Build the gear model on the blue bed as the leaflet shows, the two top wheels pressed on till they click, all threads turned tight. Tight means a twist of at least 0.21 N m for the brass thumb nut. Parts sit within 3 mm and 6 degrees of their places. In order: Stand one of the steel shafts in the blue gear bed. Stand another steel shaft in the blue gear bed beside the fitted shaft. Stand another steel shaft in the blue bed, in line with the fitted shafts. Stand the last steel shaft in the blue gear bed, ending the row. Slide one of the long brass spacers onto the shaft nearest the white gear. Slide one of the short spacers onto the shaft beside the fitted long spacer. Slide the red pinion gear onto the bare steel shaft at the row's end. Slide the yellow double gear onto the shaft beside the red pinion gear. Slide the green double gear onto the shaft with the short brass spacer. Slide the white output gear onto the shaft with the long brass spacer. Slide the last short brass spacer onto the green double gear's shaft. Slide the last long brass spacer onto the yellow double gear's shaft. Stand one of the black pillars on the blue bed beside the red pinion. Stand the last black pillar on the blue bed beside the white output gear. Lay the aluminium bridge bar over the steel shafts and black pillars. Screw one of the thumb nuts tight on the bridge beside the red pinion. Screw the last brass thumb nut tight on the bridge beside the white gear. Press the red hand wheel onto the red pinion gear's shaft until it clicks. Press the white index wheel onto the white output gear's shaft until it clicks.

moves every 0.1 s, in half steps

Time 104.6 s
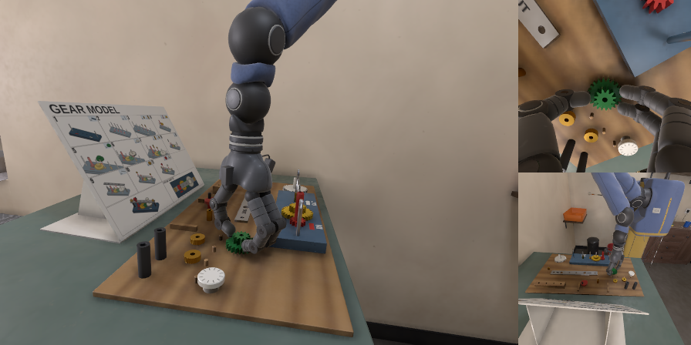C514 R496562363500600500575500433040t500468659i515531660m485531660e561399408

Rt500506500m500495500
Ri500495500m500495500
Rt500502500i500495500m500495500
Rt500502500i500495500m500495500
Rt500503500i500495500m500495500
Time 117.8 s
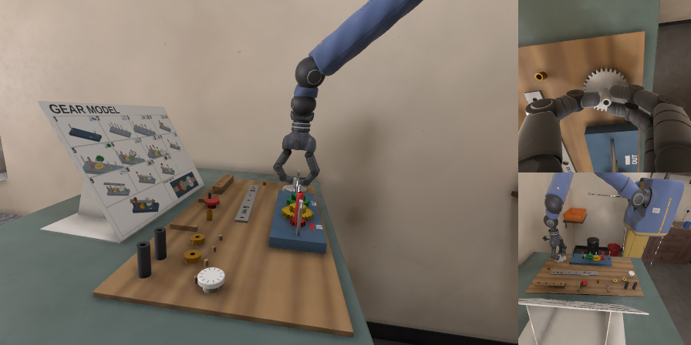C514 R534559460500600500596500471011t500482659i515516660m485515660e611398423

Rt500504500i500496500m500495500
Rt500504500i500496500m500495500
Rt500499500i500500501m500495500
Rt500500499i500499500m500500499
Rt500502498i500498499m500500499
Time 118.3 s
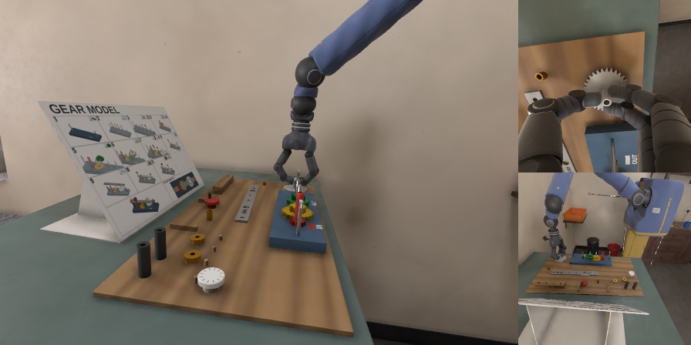C514 R534559460500600500596500471005t500484659i515514660m485509660e611398423

Rt500504498i500497498m500500499
Rt500502499i500498499m500501500
R502496499i500498499m500499500
Rt500502500i500497499
Rt500502499m500498499
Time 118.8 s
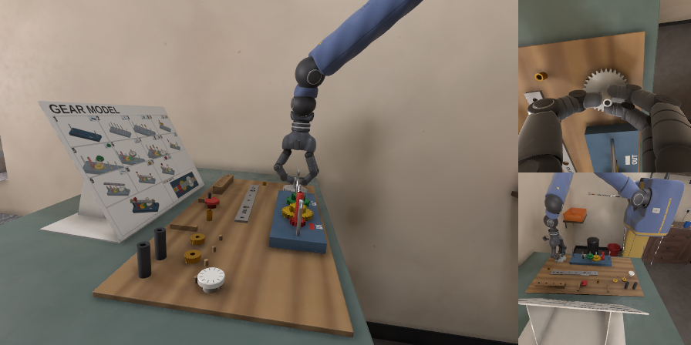C514 R534559460500600500596500471004t500485658i515513660m485510660e611398423

hold
R503494498t500503499
R503478498
R500458497
R500428493i500496498m500498500
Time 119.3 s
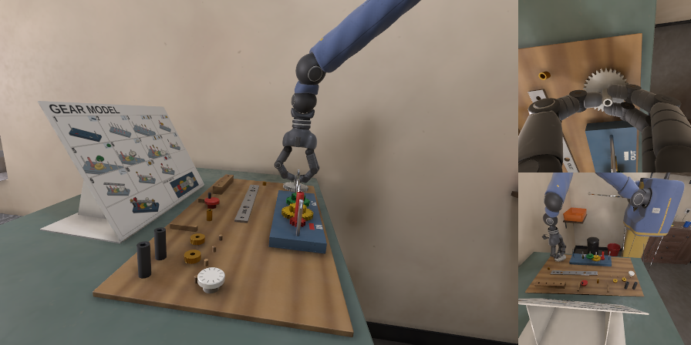C514 R534555460499600500596501471003t500486658i515513660m485509659e612395422

R501404484
R499388471t500503498
R496390454i500495498m500498499
R492410427499496498500t500504498
R489436405499494498500
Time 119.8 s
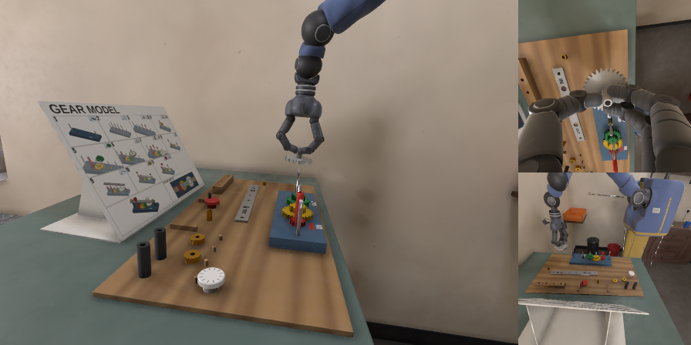C514 R533529450499600501596501472002t500486658i515513660m485509660e619378411

R487468389499494498500
R486492380499494498500e493488490
R487506379497494500500e486496498
R487508382498496501500e484502502
R488508398498496501500
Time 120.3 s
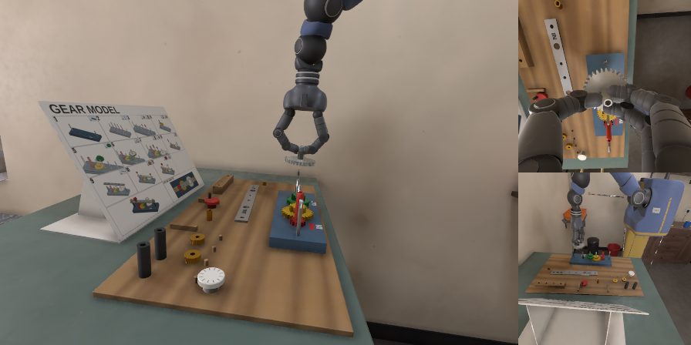C514 R529527419500600501597500477002t500487658i515513660m485508660e618372407

R491510415
R494510440497496500500
R498510462
R500510483
R503508493
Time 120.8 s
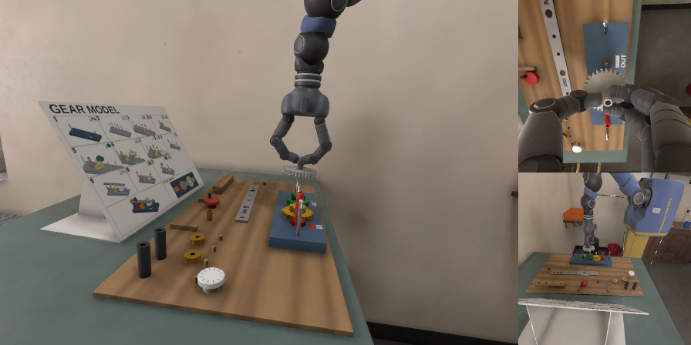C514 R528530405500600500598500480001t500487658i515513660m485508660e614374408

R503504498
R502502499
R500500497
hold
hold
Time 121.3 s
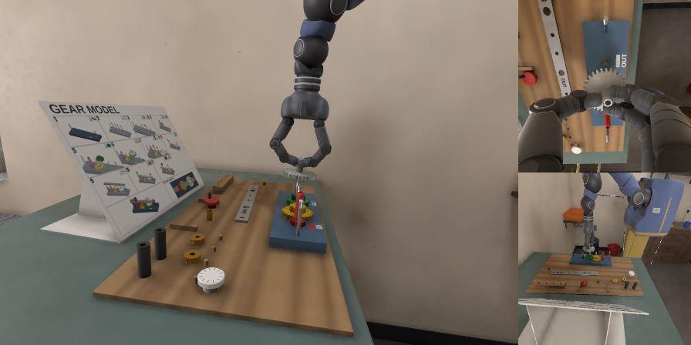C514 R527532405500600500598500480001t500487658i515513660m485508660e614375409

hold
R504498517500504497500
R506500535499508496500
R506502550498510494500
R506504550498512494500
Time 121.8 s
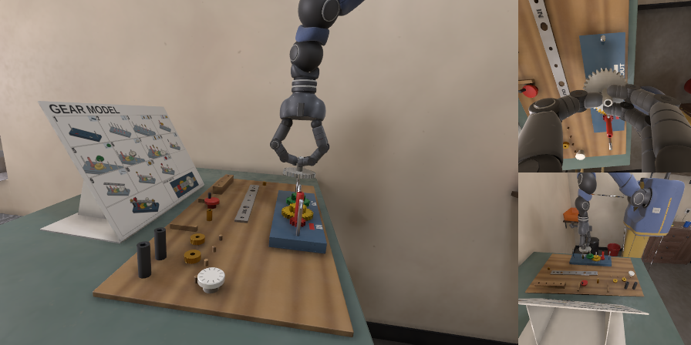C514 R528533413504600498596496474001t500487658i515513660m485508660e613376410

R506510533e480512507
R505516511502502499500e480514507
R503510500
hold
hold
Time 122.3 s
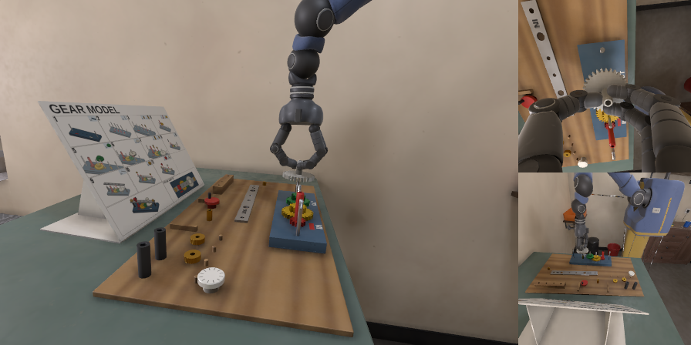C514 R529536417505600499596495472001t500487658i515513660m485508660e611378411

hold
hold
R500500497
R500506497
R502508499
R502508499
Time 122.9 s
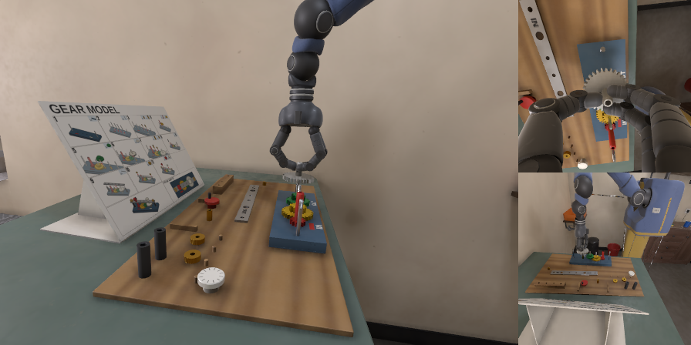C514 R529537417505600499596495472001t500487658i515513660m485508660e610379411

R503506498
R503506498
R503508498
R500508497
R500506497
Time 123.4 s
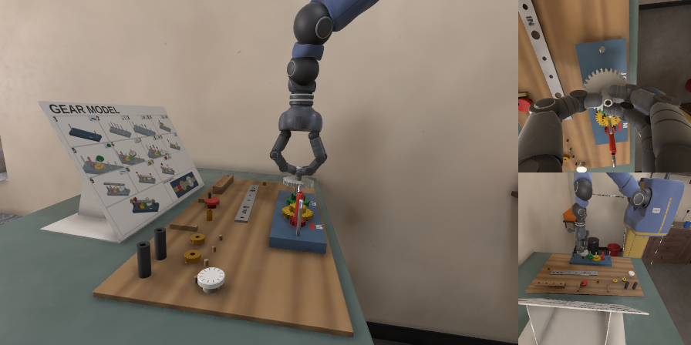C514 R529540416505600499596495472001t500487658i515513660m485508660e609381412

R502506499
R503506498
R503506498
R502506499
R500508497
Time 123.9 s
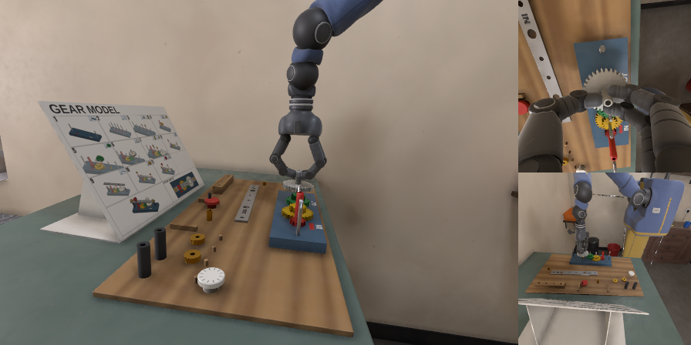C514 R529543417505600499596495472001t500487658i515513660m485508660e608382414

R500508497
R502508499
R502506499
R503506498
R502506496m500497499
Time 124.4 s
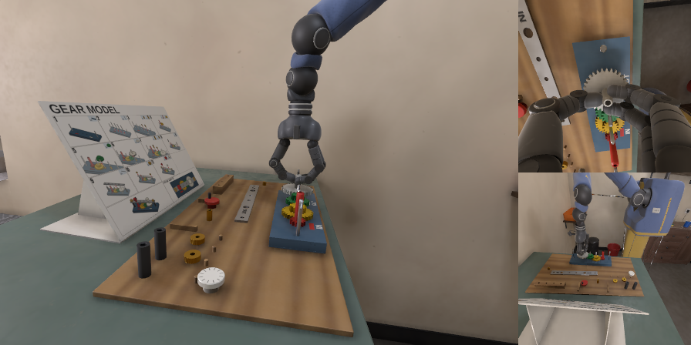C514 R529546417505600499596495472001t500487658i515513660m485508660e607384415

R500506497
R502496499
hold
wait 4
Rt500503499i500497499m500499499
Rt500501500i500499500
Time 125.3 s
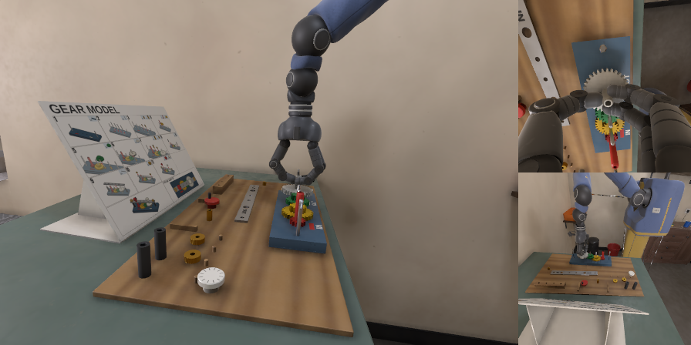C514 R529546417505600499596495472001t500487658i515512660m485507659e607385415

R500496497t500499500i500501500m500501500
Rt500498500i500502500m500502500
Rt500496500i500503500m500504500
Rt500495500i500504500m500505500
Rt500488500i500513499m500517500
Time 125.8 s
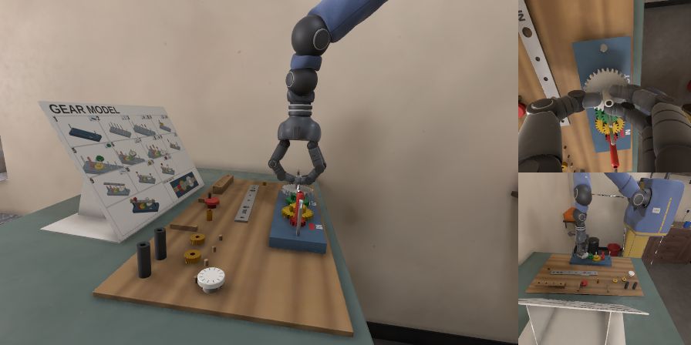C514 R529546417505600499596495472008t500483658i515516660m485511659e607385415

Rt500491500i500513499m500519500
Ri500513499m500517500
Ri500502500m500505500
R503494498m500498500
R503480498i500496501
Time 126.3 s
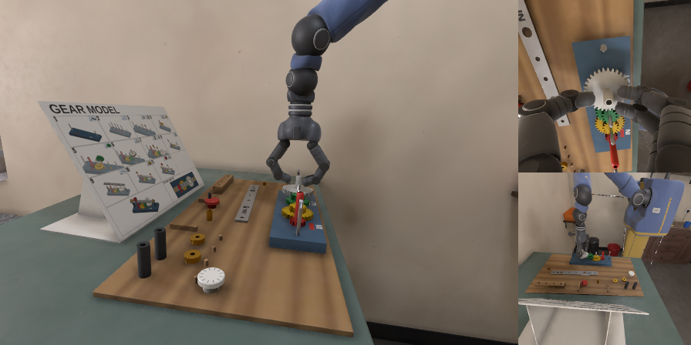C514 R529546416505600499596495472031t500474658i515527660m485527660e607385415

R501464502
R497444512
R489436533t500503501i500496500m500497501
R477458563501500502500t500501500i500498499m500499500
R468494589t500506497i500494497m500494498
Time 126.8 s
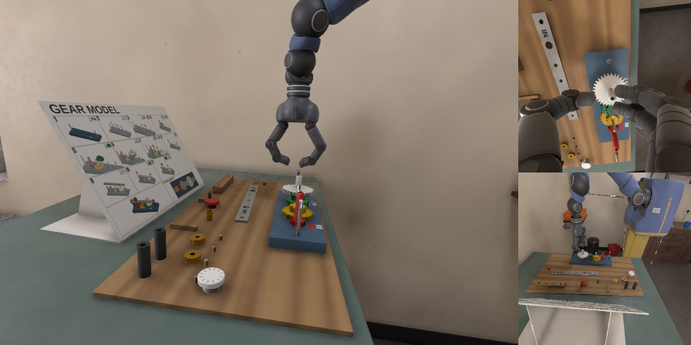C514 R526534424504600499596496472025t500476659i515523660m485524660e610379411

R463522603500500503500t500500499i500498499m500498499
R462534601t500506497i500494498m500494498e454548525
R463536600502500503500t500499502i500501502m500501502e450550523
R464534597t500504499i500497500m500497500
R464534594503500505500t500497502i500503502m500502502
